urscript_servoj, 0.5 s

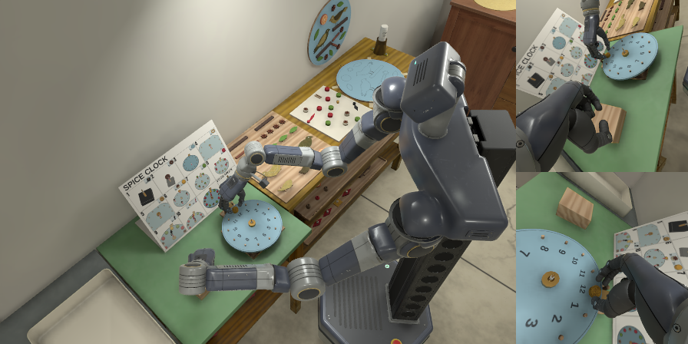R joints 4 35 -16 74 25 -74 -24, 592 -80 73, 0 1 -100, 80 59 0, 27, tips 15 26 124, 24 68 125, 6 68 125, -10 40 62, -21 39 57. L joints 15 63 -4 41 42 -103 -84, 616 220 157, 0 0 -100, -14 99 0, 9, tips 17 -30 106, 18 -64 108, 7 -44 74, -10 -40 66, -21 -39 60. Torso joints 608. Base. Camera 353 738 1296, 11 -62 -77, -99 -9 -7
servoj([0.0691, 0.6074, -0.2876, 1.2987, 0.4311, -1.2832, -0.4102]) # right
rq_move(183) # right
set_thumb([0.015, 0.026, 0.124]) # right
set_index([0.024, 0.068, 0.125]) # right
set_middle([0.006, 0.068, 0.125]) # right
set_ring([-0.010, 0.040, 0.062]) # right
set_little([-0.021, 0.039, 0.057]) # right
servoj([0.2543, 1.1019, -0.0739, 0.7139, 0.7312, -1.7976, -1.4710]) # left
rq_move(231) # left
set_thumb([0.017, -0.030, 0.106]) # left
set_index([0.018, -0.064, 0.108]) # left
set_middle([0.007, -0.044, 0.074]) # left
set_ring([-0.010, -0.040, 0.066]) # left
set_little([-0.021, -0.039, 0.060]) # left
set_torso([0.608])
set_base([0.000, 0.000, 0.0000])

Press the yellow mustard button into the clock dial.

servoj([0.0386, 0.6638, -0.2988, 1.1899, 0.4383, -1.2249, -0.3984]) # right
rq_move(180) # right
set_thumb([0.015, 0.025, 0.124]) # right
set_index([0.024, 0.067, 0.125]) # right
set_middle([0.006, 0.069, 0.125]) # right
set_ring([-0.010, 0.040, 0.065]) # right
set_little([-0.021, 0.039, 0.060]) # right
servoj([0.2539, 1.1028, -0.0741, 0.7114, 0.7310, -1.7963, -1.4715]) # left
set_middle([0.007, -0.044, 0.073]) # left
set_base([0.000, 0.000, -0.0001])
